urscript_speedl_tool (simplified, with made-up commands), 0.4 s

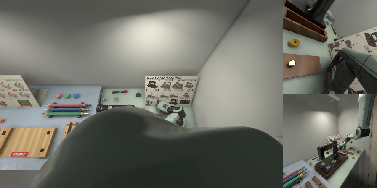R 183 969 346, 13 98 15, -75 -1 66, 9, tips 22 36 129, 24 75 130, 8 53 77, -13 51 67. Base. Camera 982, 0 89 47, 100 0 0

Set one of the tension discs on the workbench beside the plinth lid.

speedl(in_tool([0.004, -0.003, 0.021, 0.00, 0.00, 0.00]), a=5)
rq_move(255)
set_thumb([0.000, -0.006, 0.004])
set_index([0.000, 0.006, 0.002])
set_middle([0.000, 0.002, -0.002])
set_ring([0.000, 0.002, 0.000])
set_base([0.000, 0.000, 0.000])
